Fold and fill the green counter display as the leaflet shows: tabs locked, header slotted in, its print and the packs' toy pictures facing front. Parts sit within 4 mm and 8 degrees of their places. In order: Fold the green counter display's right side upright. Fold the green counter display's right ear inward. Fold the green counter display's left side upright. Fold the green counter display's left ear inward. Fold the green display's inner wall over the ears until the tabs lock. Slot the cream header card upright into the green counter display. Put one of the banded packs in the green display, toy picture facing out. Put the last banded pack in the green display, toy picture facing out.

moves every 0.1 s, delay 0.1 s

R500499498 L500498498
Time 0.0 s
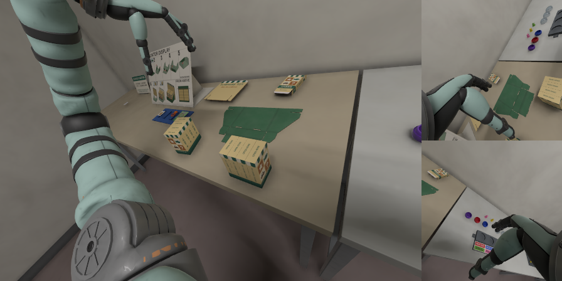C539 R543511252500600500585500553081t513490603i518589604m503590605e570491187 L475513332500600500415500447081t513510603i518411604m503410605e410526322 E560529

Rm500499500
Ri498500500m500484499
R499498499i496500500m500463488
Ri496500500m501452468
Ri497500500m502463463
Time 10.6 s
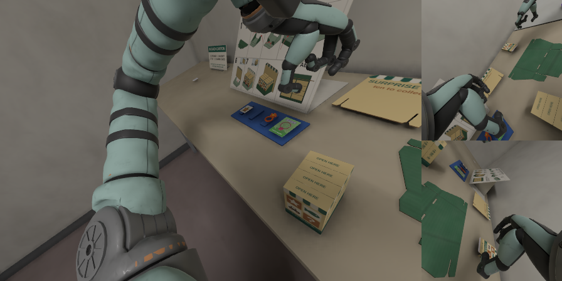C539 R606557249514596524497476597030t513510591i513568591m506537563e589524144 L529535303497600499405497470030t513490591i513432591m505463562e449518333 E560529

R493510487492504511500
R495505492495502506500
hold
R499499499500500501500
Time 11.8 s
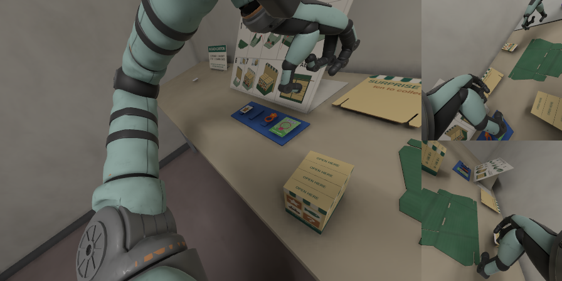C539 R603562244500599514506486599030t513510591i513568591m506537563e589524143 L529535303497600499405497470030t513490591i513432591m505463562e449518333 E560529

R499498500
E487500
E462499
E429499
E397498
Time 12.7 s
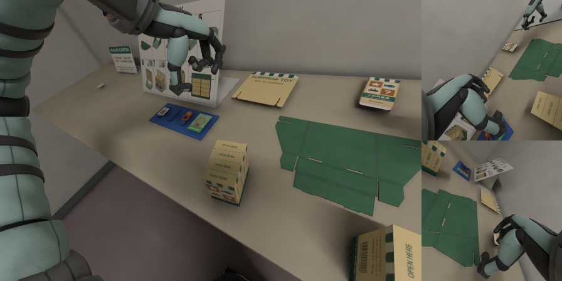C549 R578558295493599512453486587030t513510591i513568591m506537563e619521201 L485531306498600498435497424030t513490591i513432591m505463562e401514290 E529529

E414499
E449499
hold
hold
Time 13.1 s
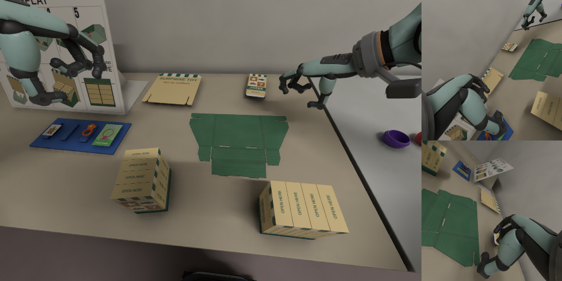C553 R545557319489599508423486563030t513510591i513568591m506537563e619519248 L454530293499600497469497405030t513490591i513432591m505463562e383513246 E505529

hold
hold
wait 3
L498498499
L495497500501499500500
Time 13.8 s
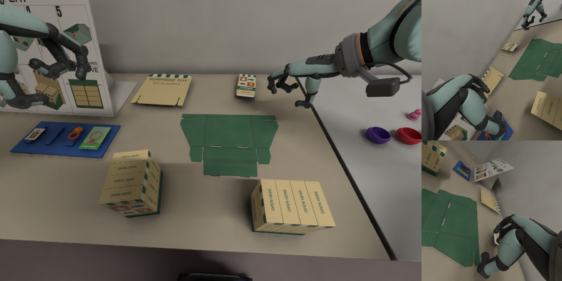C553 R543557320489599508422486561030t513510591i513568591m506537563e618519251 L453530292499600497471497404030t513490591i513432591m505463562e383513243 E503529

L492497501501497500500
L488496502502495500500e497498493
L483494503502494500500e495497489
L478493504502493500500e494499488
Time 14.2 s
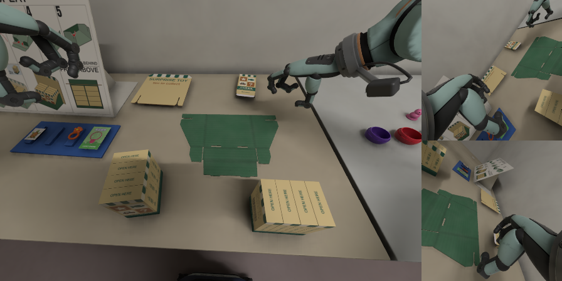C553 R543557320489599508422486561030t513510591i513568591m506537563e618519251 L449529293499600498475498403030t513490591i513432591m505463562e381513241 E503529

L474493504503492500500e492502486
L470494504503491499500e490504483
L466495504503491497500e489507482
L464497504502491495500
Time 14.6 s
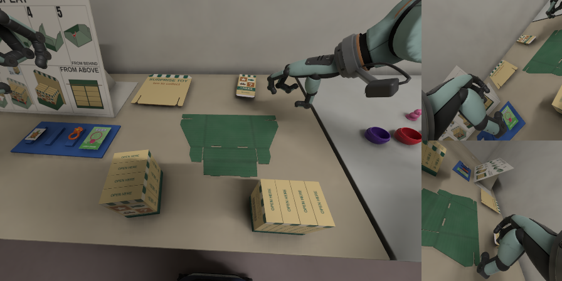C553 R543557320489599508422486561030t513510591i513568591m506537563e618519251 L438527296500600502487502401030t513490591i513432591m505463562e377514234 E503529

L462500504502490494500
L462504505501491492500e487520487
L465508506500492490500e488527492
L470513508500494489500e489533498
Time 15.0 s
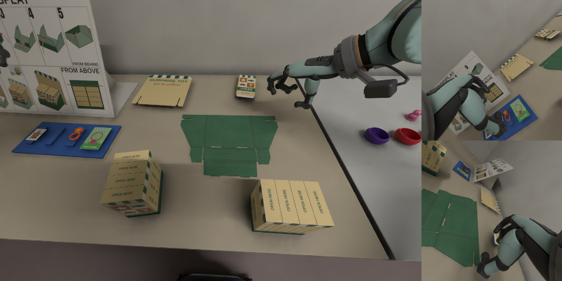C553 R543557320489599508422486561030t513510591i513568591m506537563e618520251 L422528298510599505501505400030t513490591i513432591m505463562e371521226 E503529

L477519510499496488500e492533503
L487524513498499487500e495535510
L499528517497502486500e498537518
Re499502503 L512529521496506487500e503537526
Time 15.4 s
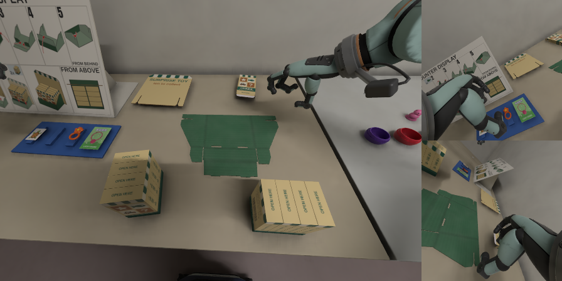C553 R543557320489599508422486561030t513510591i513568591m506537563e618519251 L412537303529596504508502400030t513490591i513432591m505463562e368537226 E503529

L526528523496509488500e509534535
L540524524497511490500e514529540
L550519525497512492500e520523546
L558512525497512494500e526516551
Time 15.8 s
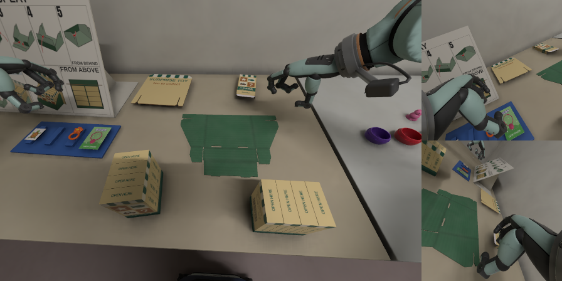C553 R543557320489599508422486561030t513510591i513568591m506537563e618519251 L423549313545589493495495400030t513490591i513432591m505463562e371551240 E503529

L565507522498512497500e531508552
L569503517499512500500e534499550
L571498512500512503500e537491547
L570495506502512506500e540484543
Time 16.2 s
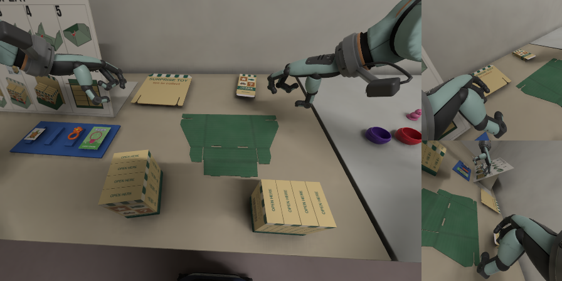C553 R543557320489599508422486561030t513510591i513568591m506537563e618519251 L451553323546586480476491403030t513490591i513432591m505463562e383554261 E503529

L567493501503512508500e541479538
L562493497505511510500e539475531
L556494494506509511500e538472525
L548493493507508511500e535471519
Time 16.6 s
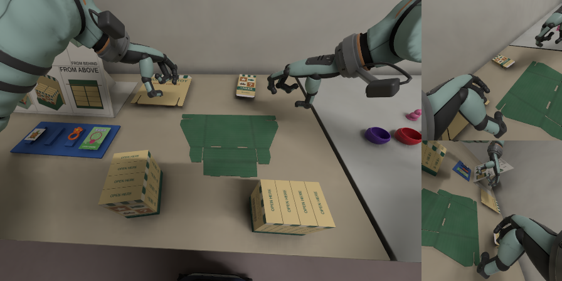C553 R543557320489599508422486561030t513510591i513568591m506537563e618519251 L480552324531592476459490409030t513490591i513432591m505463562e401544278 E503529

L541493492507507511500e533471514
L534494493507505511500e531473510
L527494494507504510500e526476506
L521495495507503509500e523479504
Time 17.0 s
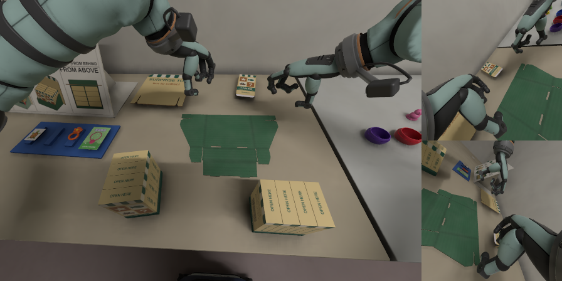C553 R543557320489599508422486561030t513510591i513568591m506537563e618519251 L498551322511598483452490413030t513490591i513432591m505463562e415530285 E503529

L515495496506502507500e518483502
L511495497505502506500e515488501
L507496497504501504500e510491500
L503497497503501502500
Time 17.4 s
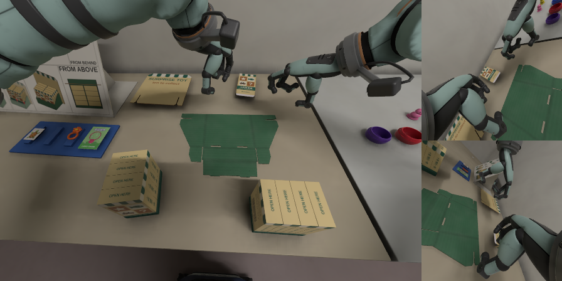C553 R543557320489599508422486561030t513510591i513568591m506537563e618519250 L505549321498600492449492414030t513490591i513432591m505463562e424521285 E503529

hold
L499498500500500500500
hold
hold
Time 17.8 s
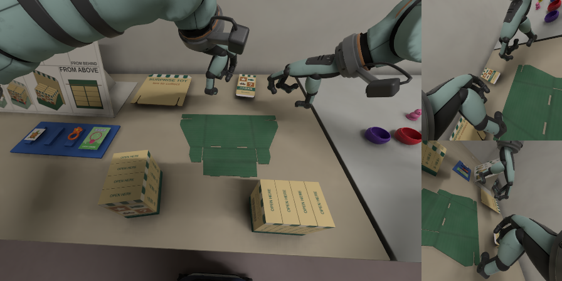C553 R543557320489599508422486561030t513510591i513568591m506537563e618519251 L506549321496600494449493414030t513490591i513432591m505463562e425519285 E503529

hold
hold
L499498498
L498497498
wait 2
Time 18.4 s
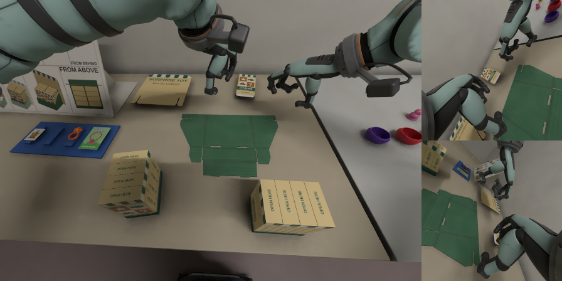C553 R543557320489599508422486561030t513510591i513568591m506537563e618519251 L506548320496600494449493414030t513490591i513432591m505463562e425519285 E503529

R499506499 L499515498
R499513499 L500531498
R499516499 L499537499
R499515499 L499536499
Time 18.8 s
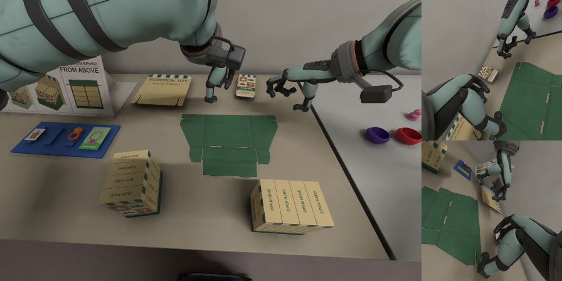C553 R543560320489599508422486561030t513510591i513568591m506537563e618521251 L506555320496600494449493414030t513490591i513432591m505463562e424523286 E503529

R499515498 L500536499
R499515498 L500534499
R499516498 L499528498
R499515499 L499521498
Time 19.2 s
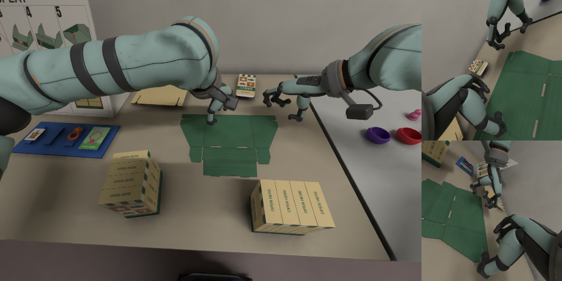C553 R543568320489599508422486561030t513510591i513568591m506537563e619523251 L506572320496600494449493414030t513490591i513432591m505463562e422532287 E503529

R499508499 L499515499
L499511499
L499508499
L500507499
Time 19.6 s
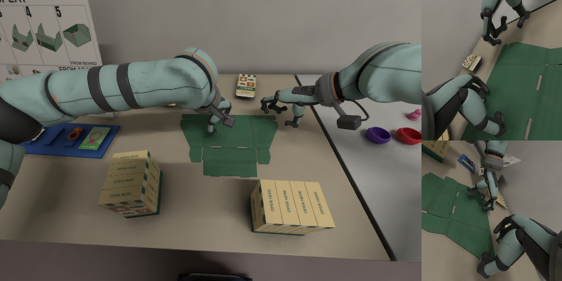C553 R542572319489599508422486561030t513510591i513568591m506537563e619525252 L506580320496600494449493414030t513490591i513432591m505463562e422537288 E503529

hold
L500502499i500499502
L504502505
L509502512
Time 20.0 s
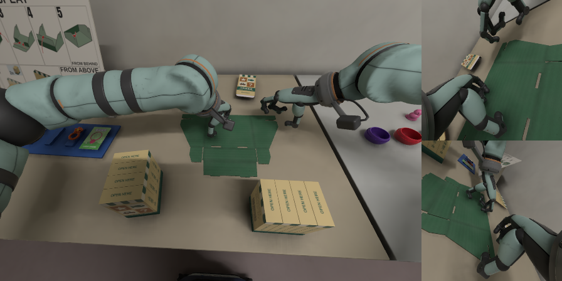C553 R542572320489599508422486561030t513510591i513568591m506537563e619525252 L506582321497600494449494414029t513490591i513432590m505463562e422538288 E503529

L513502517i499496503
L513502518i499494503
L508502512i499493503
L503501504i499492503
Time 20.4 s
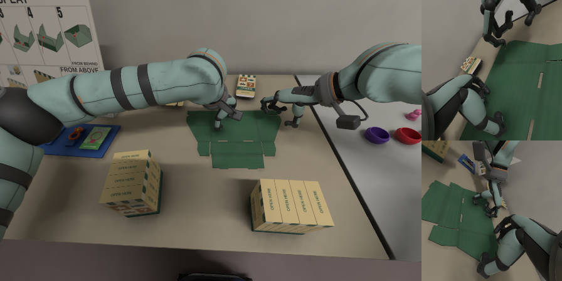C553 R542572320489599508422486561030t513510591i513568591m506537563e619525253 L511582327497600494449493414028t513490591i514436590m505463562e428540290 E503529

L500495501i499491503
L499490502501500500500i499491503
L499490513505500495500i499494502
L498491522509500491500i500502499
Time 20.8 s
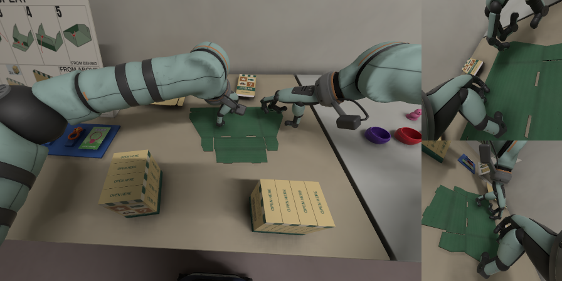C553 R542572320489599508422486561030t513510591i513568591m506537563e619525252 L512580329497600495449494414032t513490591i513428593m505463562e429539290 E503529

R499498498 L498495516507500493500i500505498
L499497506503500496500
hold
Li500501500
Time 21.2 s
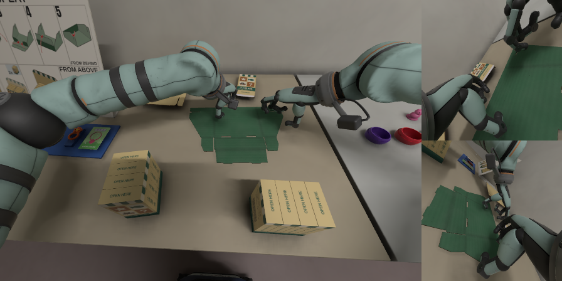C553 R542572319489599508422486561030t513510591i513568591m506537563e619525252 L512578336506600504449506414030t513490591i513430591m505463562e427542289 E503529

hold
L499499499
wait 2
R500503500 L500502499500497500500
R500507501500499500500 L500505500501495500500
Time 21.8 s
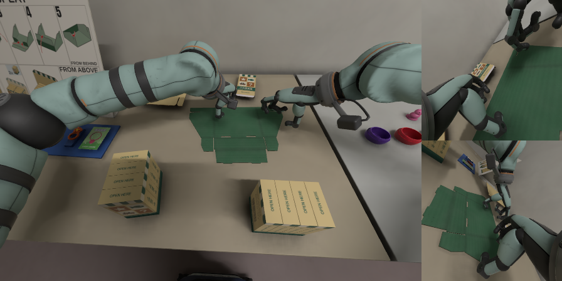C553 R543572319489599508422486561030t513510591i513568591m506537563e619525252 L512578336507600504449507414030t513490591i513431591m505463562e427542289 E503529

R501509502500498500500 L500506500
R501509502500498500500 L500507500500499500500
R500509501500498500500 L499507499
R500507501 L499508499
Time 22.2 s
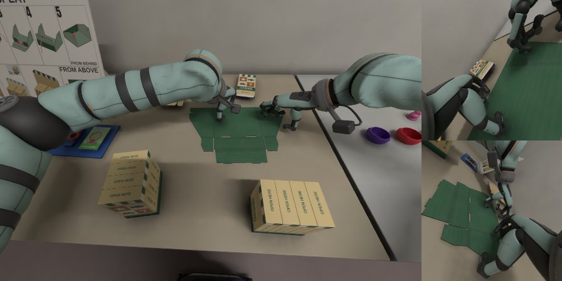C553 R543577321488599508420486558030t513510591i513568591m506537563e619527253 L512581337507600505453507412030t513490591i513431591m505463562e428544290 E503529

R500505501500499499500 L499508500
L499508500
R500500501 Lt501502501
R500499501 Lt501503501
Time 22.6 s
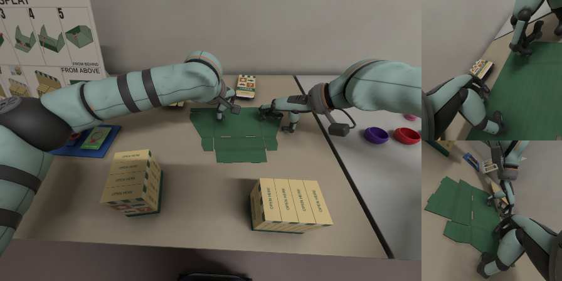C553 R543579322489599508419486557030t513510591i513568591m506537563e618529255 L513582337506600504453507412028t512488590i513431591m505463562e428544290 E503529

R500499501
R499504501
R499508502 Lt501504501
R497505503
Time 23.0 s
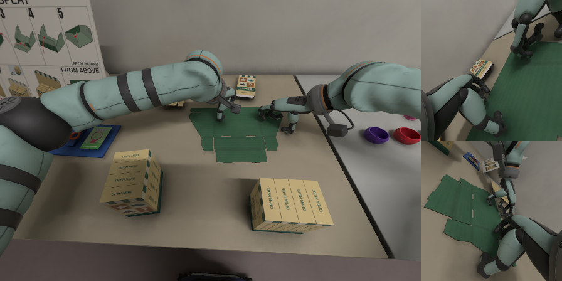C553 R543581322489599508419487557030t513510591i513568591m506537563e618529255 L513581337506600504453506412029t512489590i513431591m505463562e428544290 E503529

R495501503
R493501504
R491501504 Lt501504501
R493500503
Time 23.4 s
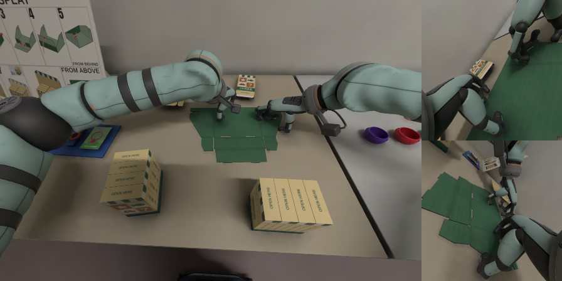C553 R542581324489599508419487557031t512509591i513568591m506537563e617530257 L512581337506600504453506412029t512489591i513431591m505463562e428544291 E503529

R495500502t501502500 Lt502505501
R496498502
R496495501t501504499
R495492501501500501500
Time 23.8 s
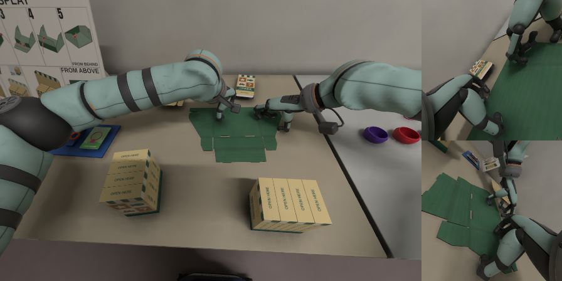C553 R541581324489599507419487557033t512507592i513568591m506537563e616530258 L512581337506600504453506412030t511490591i513431591m505463562e428544291 E503529

R495489501t501505498 Lt503504500
R494486500t502505498 Lt504504500
R492485500t502506498
R489486500 Lt505504500
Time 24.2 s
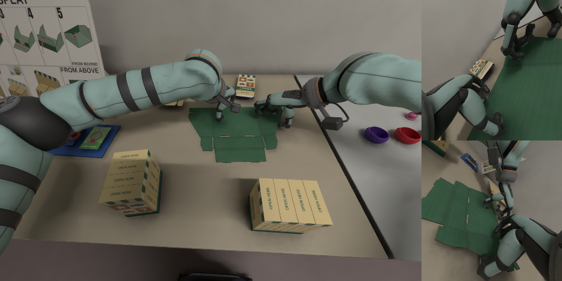C553 R540577324489599508419486557032t512508592i513568591m506537563e616529257 L512581337506600504453506412030t511490591i513431591m505463562e428544290 E503529

R488487500t502505497
R496490497 Lt506504500
R506496495t502504498
R514507496t501500499 Lt506504500
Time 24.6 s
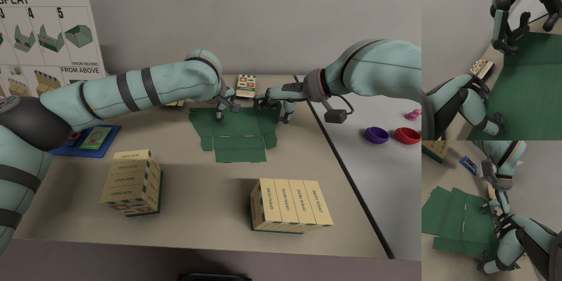C553 R539572323489599508419486557026t514514590i513568591m506537563e616526257 L512581337506600504452506412030t512490591i513431591m505463562e428544290 E503529

R517518497t499497501
R511520499t499496501
R500516502e498504504
R489508503500497500500
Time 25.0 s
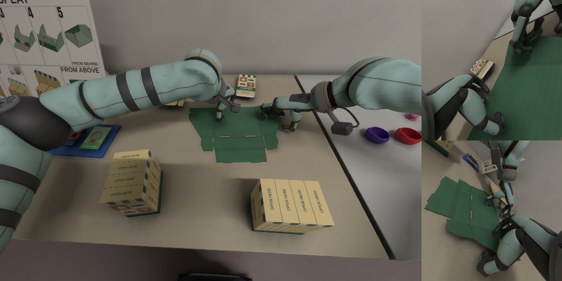C553 R544579322488599508419486557029t513511590i513568591m506537563e619529254 L512581337506600504452506412030t513490591i513431591m505463562e428544290 E503529

R483499503500494500500
R486491502500493501500
R490484499501491501500
R489483497501490502500
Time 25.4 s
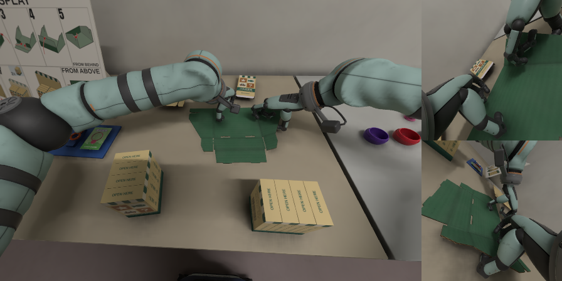C553 R538579323487599507415485550030t513510591i513568591m506537563e616530258 L512582337506600504452506412030t513490591i513431591m505463562e428544290 E503529

R487484497501489502500t499500500 Lt506504500
R485487498501489502500
R483490498501489502500
R482493498501492502500
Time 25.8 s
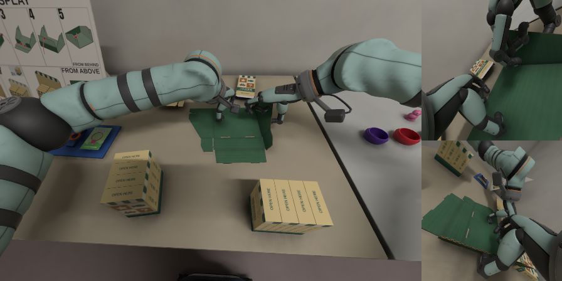C553 R532573322483598507408482534030t513510591i513568591m506537563e614531261 L512582337506600504452506412030t513490591i513431591m505463562e428544290 E503529

R481497498500495502500
R482501499500497502500
R483505500500499500500
R486509500500500498500
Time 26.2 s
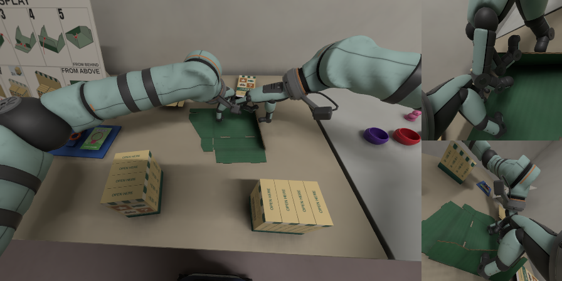C553 R524572321480598506406479527030t512510591i513568591m506537563e610533265 L512582337506600504452506412030t513490591i513431591m505463562e428544290 E503529

R489511500499500497500t501500499e490499509
R493509500498500496500t501500500
R496507500499500496500
R497505500
